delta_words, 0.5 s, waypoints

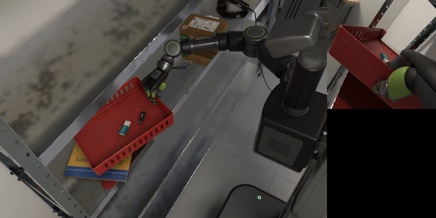R -129 899 761, -12 95 -29, -70 -29 -65, 0, tips 16 40 112, 24 55 111, 5 51 114, -12 50 111, -28 51 98. Camera 1363, -8 78 62, 99 11 0

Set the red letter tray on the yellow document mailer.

R left 67 down 14 near 31 tipnear 1 ccw 3 tipleft 2t505532483i497482491m500489494r500497499l500499500
